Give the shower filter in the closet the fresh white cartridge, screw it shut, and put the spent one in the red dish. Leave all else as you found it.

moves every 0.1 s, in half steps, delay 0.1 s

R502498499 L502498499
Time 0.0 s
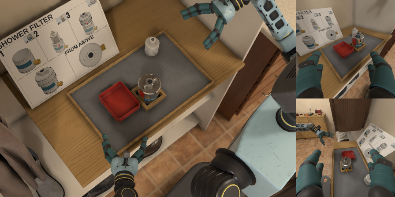C565 R558760433421541454449499586112t519434631i519566631m481566631r481434631e652785426 L502807350499538592600507498112t519566631i519434631m481434631r481566631e556777245

B499505497
B496517488
B492531478
B490542471
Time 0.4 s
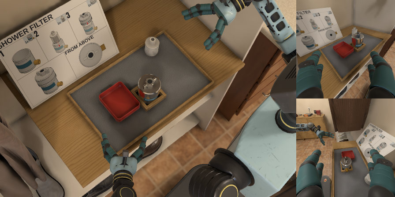C565 R559761431419540456452500588112t519434631i519566631m481566631r481434631e651785418 L500806349502539592600508495112t519566631i519434631m481434631r481566631e549777240

L495502485 B489545469
B490541472
R504502504 B493530480
B497515490
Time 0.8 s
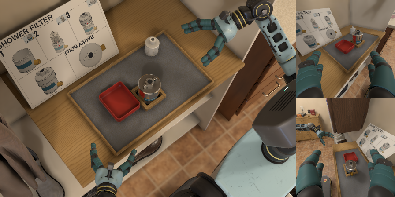C565 R556760415416541464460499591112t519434631i519566631m481566631r481434631e649785399 L491807340510538592599507487112t519566631i519434631m481434631r481566631e533777231

hold
hold
hold
hold
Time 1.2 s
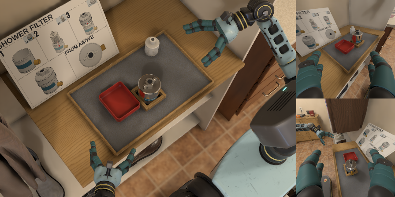C565 R558761418416540464460500592112t519434631i519566631m481566631r481434631e649785398 L493807343510539592599508486112t519566631i519434631m481434631r481566631e532777230

hold
hold
hold
hold
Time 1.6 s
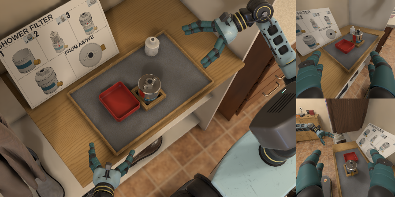C565 R557760417416541464460499592112t519434631i519566631m481566631r481434631e649785398 L491807341510538592599507486112t519566631i519434631m481434631r481566631e532777230

hold
hold
hold
R496506496489506492500t500503500i500497500m500497500r500503500
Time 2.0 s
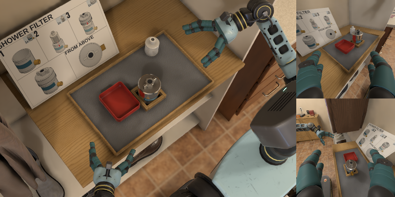C565 R557760417416541464460499592112t519434631i519566631m481566631r481434631e649785398 L492807342510538592599507486112t519566631i519434631m481434631r481566631e532777230

R489514497476512479500t500507501i500495501m500495501r500505501
R477530497453526459500t500510503i500484504m500484504r500516504
R466544497433542442500t500503500i500496500m500496500r500504500
R458556497419556428500t500502499i500498499m500498499r500502499e472482528
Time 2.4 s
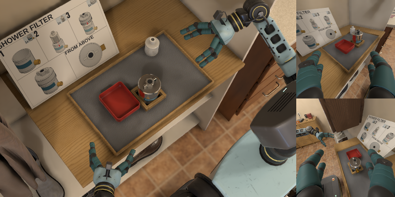C565 R554765417420548464474527593097t519442633i519556634m481556634r481444634e648783401 L492807342510538592599507486112t519566631i519434631m481434631r481566631e532777230

R453562496413568423500i500502498m500502498r500498498e461484529
R453564496413576420500t500502499i500499499m500499499r500501499e452488526
R453564493417584418500t500503501i500496501m500496501r500504501e444490523
R453564493423590418500t500518502i500472502m500472502r500528502e436492519
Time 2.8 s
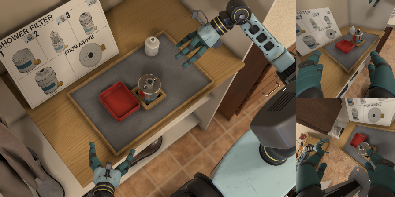C565 R546776416432565465530568567097t519443631i519557632m481557632r481443632e641781406 L492807342510538592599507486112t519566631i519434631m481434631r481566631e532777230

R453564493430596420500t500501499i500499499m500499499r500501499e431492513
R453564493437602421500t500510501i500485501m500485501r500515501e425494508
R452564492443606424500t500491498i500512497m500512497r500488497e419496502
R452564492450612425500e417498496
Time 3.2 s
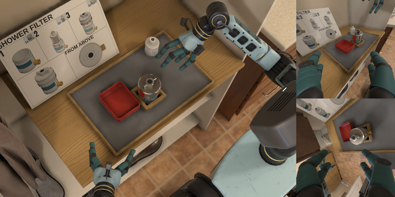C565 R538787416448580471582556508076t519452633i519545633m481545633r481455633e629780407 L492807341510538592599507486112t519566631i519434631m481434631r481566631e532777230

R453564490457616427500e414496491
R455564489466620429500e418488492
R458564489474622432500e422478496
R459562488484626436500e429468503
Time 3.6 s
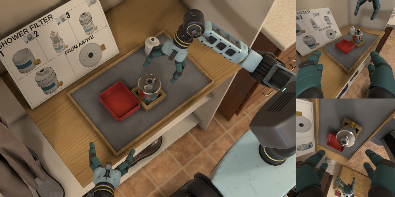C565 R530798414468592479580514442094t519444631i519555631m481555631r481445631e615778406 L492807341510538592599507486112t519566631i519434631m481434631r481566631e532777230

R462562490494630441500e429464503
R467560490503628446500e432462500
R472556492508622455500e432464495
R482544493511600466500e446468495
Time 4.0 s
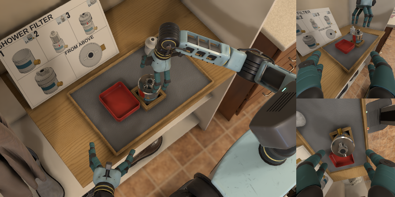C565 R525809413490599493522495403094t519444631i519555631m481555631r481445631e604772406 L492807341510538592599507486112t519566631i519434631m481434631r481566631e532777230

R490532496513574476500e460478492
R497518497508542486500
R500506500504520496500
hold
